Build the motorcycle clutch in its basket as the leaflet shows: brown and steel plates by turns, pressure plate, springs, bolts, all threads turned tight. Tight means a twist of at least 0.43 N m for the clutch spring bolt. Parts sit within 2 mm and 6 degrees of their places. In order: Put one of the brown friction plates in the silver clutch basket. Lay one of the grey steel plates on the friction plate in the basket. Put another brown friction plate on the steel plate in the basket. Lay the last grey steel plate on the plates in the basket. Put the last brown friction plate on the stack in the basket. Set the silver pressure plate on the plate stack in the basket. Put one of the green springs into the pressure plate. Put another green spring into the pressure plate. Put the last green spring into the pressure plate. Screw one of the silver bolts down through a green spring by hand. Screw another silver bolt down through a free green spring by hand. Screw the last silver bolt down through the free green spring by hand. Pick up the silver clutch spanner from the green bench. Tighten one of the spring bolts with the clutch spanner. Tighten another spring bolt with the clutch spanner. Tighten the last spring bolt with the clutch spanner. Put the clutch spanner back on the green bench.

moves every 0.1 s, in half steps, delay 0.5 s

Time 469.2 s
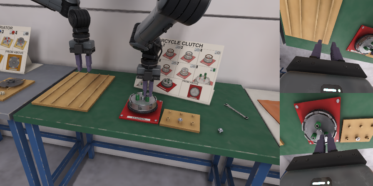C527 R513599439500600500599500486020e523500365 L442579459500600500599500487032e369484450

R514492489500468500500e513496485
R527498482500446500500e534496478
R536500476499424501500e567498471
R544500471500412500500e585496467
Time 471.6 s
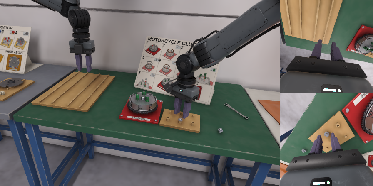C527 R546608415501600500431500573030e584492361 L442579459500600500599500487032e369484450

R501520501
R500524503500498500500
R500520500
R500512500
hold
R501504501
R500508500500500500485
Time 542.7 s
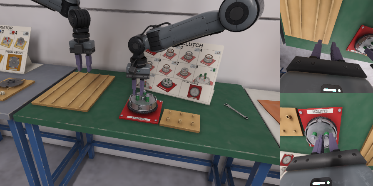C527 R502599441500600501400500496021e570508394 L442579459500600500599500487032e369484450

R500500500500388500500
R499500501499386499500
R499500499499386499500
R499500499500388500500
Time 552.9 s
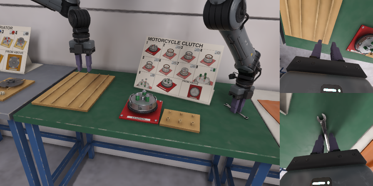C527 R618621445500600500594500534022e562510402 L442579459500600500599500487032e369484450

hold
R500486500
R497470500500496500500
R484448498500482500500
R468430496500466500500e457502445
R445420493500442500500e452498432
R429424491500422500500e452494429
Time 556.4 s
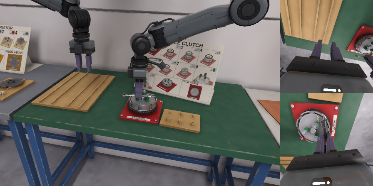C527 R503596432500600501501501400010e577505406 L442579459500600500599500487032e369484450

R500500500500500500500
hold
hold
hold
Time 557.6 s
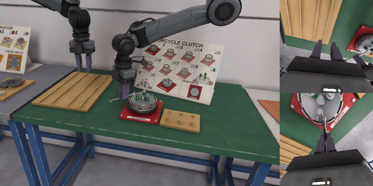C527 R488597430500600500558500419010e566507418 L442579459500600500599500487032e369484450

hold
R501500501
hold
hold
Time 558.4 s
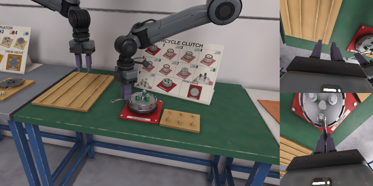C527 R490599432500600500558500419010e567506420 L442579459500600500599500487032e369484450

R490500530500558500500
R493500532500562500500
R497500534501564501500
R500500534503564500500
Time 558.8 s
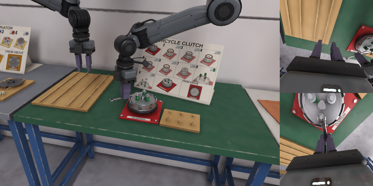C527 R489599433500600500549500413010e566507418 L442579459500600500599500487032e369484450

R505502534501564499500
R508500534500564500500
R512500533501562501500
R515500530503560500500
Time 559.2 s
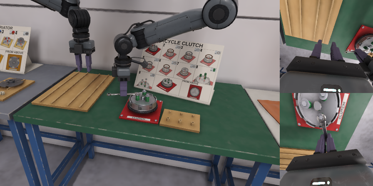C527 R486599440500600499505499400010e562509412 L442579459500600500599500487032e369484450

R515500524501552499500
R514500517500542500500
R510500513501530499500
R508500509501522499500
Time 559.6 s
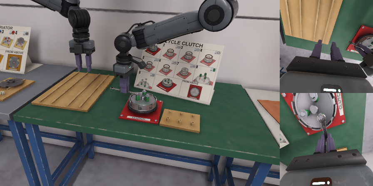C527 R488599447500600500458500409010e559510406 L442579459500600500599500487032e369484450

R507500507500518500500
R506500506500514500500
R503500503500510500500
R503500503
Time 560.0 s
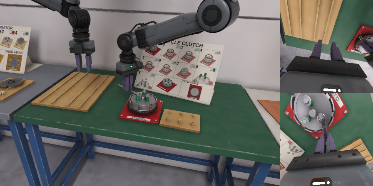C527 R491599452500600500429500430010e557510402 L442579459500600500599500487032e369484450

hold
hold
R499500499501496499500
R496500496501488499500
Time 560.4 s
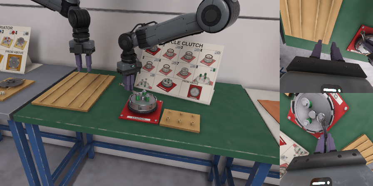C527 R492599453500600500422500438010e557510401 L442579459500600500599500487032e369484450

R496500496500488500500
R497500497499492501500
R496500499
R494500503500498500500
R489500506
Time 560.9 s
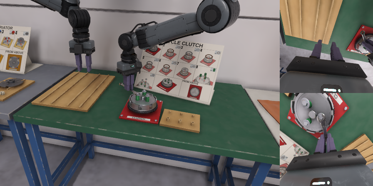C527 R492599453500600500422500437010e557510401 L442579459500600500599500487032e369484450

R486498508
R490498507
hold
hold
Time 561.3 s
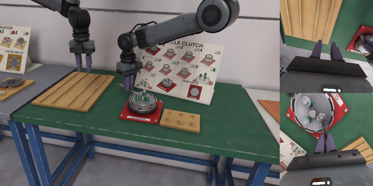C527 R491599453500600500426500432010e557510402 L442579459500600500599500487032e369484450

R500490500
R503482503
R514486514
R525494526500502500500
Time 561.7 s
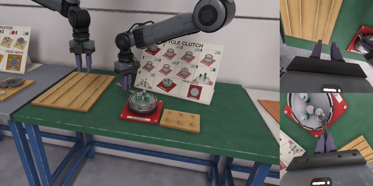C527 R488599454500600500427500432010e555511403 L442579459500600500599500487032e369484450

R532498536
R532500536500502500500
R521500524
R508500511
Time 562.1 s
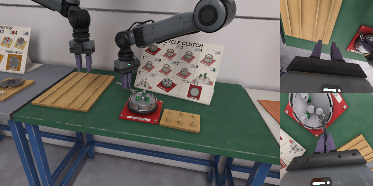C527 R489597454500600500427500432010e555511402 L442579459500600500599500487032e369484450

hold
hold
hold
R497506497500494500500
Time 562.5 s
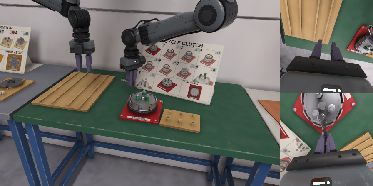C527 R495596461500600500426500433010e556511403 L442579459500600500599500487032e369484450

R497512494500490500500
R496512496500492500500
R500510497500496500500
R503504497
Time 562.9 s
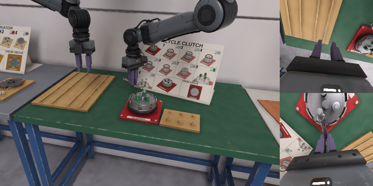C527 R496596463500600500426500433010e556511403 L442579459500600500599500487032e369484450

R509502494
R510500493
R511500494
R507500496
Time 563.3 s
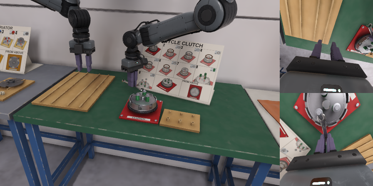C527 R495598462500600500429500429010e556510404 L442579459500600500599500487032e369484450

hold
hold
R503500503500508500500
R510500507500520500500
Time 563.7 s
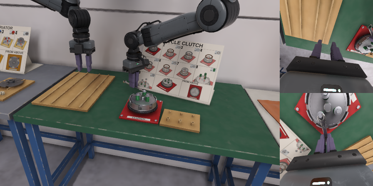C527 R497599461500600500430500429010e557510404 L442579459500600500599500487032e369484450

R515500513500538500500
R524500516500552500500
R528500514500558500500
R530500513501562499500
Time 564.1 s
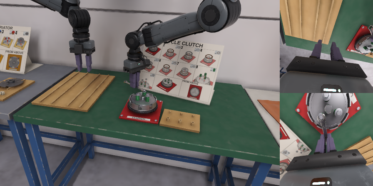C527 R498599460500600500429500429010e558510403 L442579459500600500599500487032e369484450

R532500510501562499500
R534500506500562500500
R534500500499564499500
R534500497500564497500e497498477
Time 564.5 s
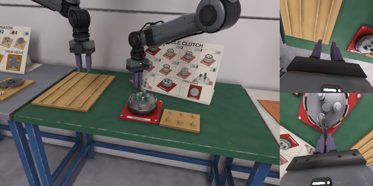C527 R502599463499600500410499456010e556510400 L442579459500600500599500487032e369484450

R533500493501562499500e497498475
R533500490500562500500e492498472
R527500487500554500500e492498474
R520500489499544499500e490496479
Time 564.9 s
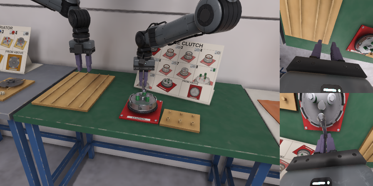C527 R509599465499600500400499502010e554511394 L442579459500600500599500487032e369484450

R514500492499532499500
R510500493500522500500
R509498494500516500500
R507498496499514499500
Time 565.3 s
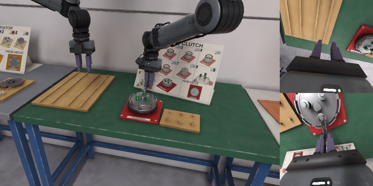C527 R516599464499600500412499548010e552510388 L442579459500600500599500487032e369484450

R504500496499510499500
R503500497500508500500
hold
hold
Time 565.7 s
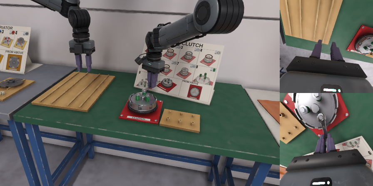C527 R519599462500600500425500566010e550509384 L442579459500600500599500487032e369484450

R500500500499498499500
R497500503499490499500
R496500504500488500500
R496500504500488500500
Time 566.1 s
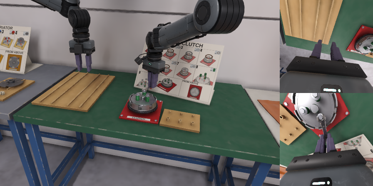C527 R519599462500600501427499568010e550509383 L442579459500600500599500487032e369484450

R497500503
R500500503
R503498509
R506498514500498500500
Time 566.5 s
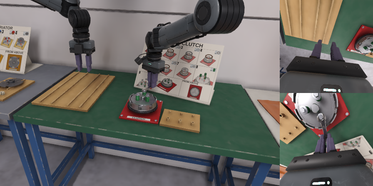C527 R519599462500600500425500566010e550509384 L442579459500600500599500487032e369484450

R504500513
R503500506
R501500501
hold
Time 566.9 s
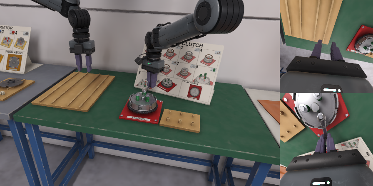C527 R519599463500600500421500562010e551510385 L442579459500600500599500487032e369484450

hold
R500490500
R501480496500504500500
R509484483500518500500
R517494466500534500500
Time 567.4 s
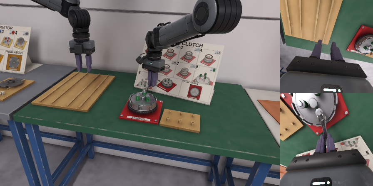C527 R520599465500600500421500561010e550510387 L442579459500600500599500487032e369484450

R529500441500556500500
R537500424500576500500
R537500424500576500500
R533500437501564499500
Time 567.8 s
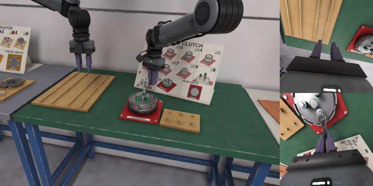C527 R520596464500600500423500564010e551510386 L442579459500600500599500487032e369484450

R522500459500544497500
R511500477499522499500
R503500494500508500500
hold
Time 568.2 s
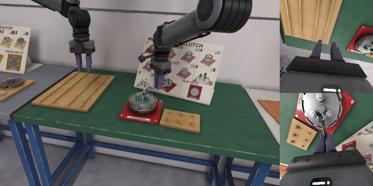C527 R527596450500600500460500592010e548506372 L442579459500600500599500487032e369484450

hold
hold
R501506504500494500500
R500512508500488500500
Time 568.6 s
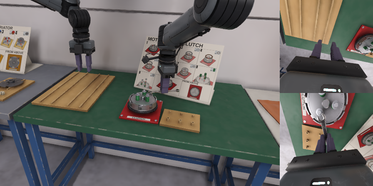C527 R531596443500600500487500599010e543502363 L442579459500600500599500487032e369484450

R500512508500490500500
R499510504500494500500
R496508499
R493502496
R489500494
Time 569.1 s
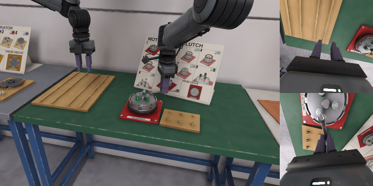C527 R531596443500600500486500599010e543502363 L442579459500600500599500487032e369484450

R489500494
R492500497
R496500499
hold
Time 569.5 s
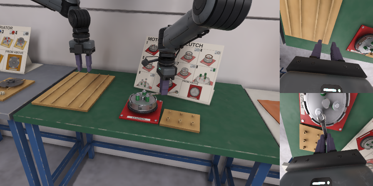C527 R530599444500600500480500598010e543503365 L442579459500600500599500487032e369484450

hold
R501498496500508500500
R503498489500520500500e490494490
R502500479500538500500e478490483
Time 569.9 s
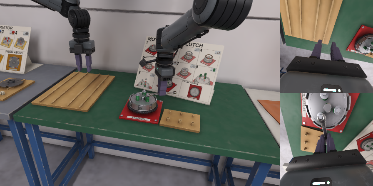C527 R528599443500600500480500598010e543503364 L442579459500600500599500487032e369484450

R500500472500552500500e461486477
R497500469500560500500e449482477
R493500467499562501500e442480481
R489500469499562501500
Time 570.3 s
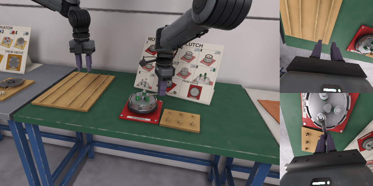C527 R528599442500600500485500599010e543503364 L442579459500600500599500487032e369484450

R485500470500562500500e441478488
R482500473500562500500e463480488
R478500474500562500500e489486486
R475500477500562500500e500490486
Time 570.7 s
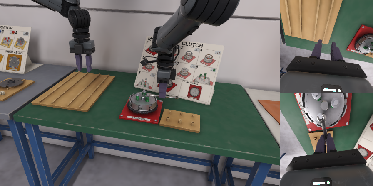C527 R528599436500600500525500597010e535500359 L442579459500600500599500487032e369484450

R473500481499562501500e502494487
R475500486499554501500e503496492
R479500490500546500500e503498494
R483500494500532500500e501498496
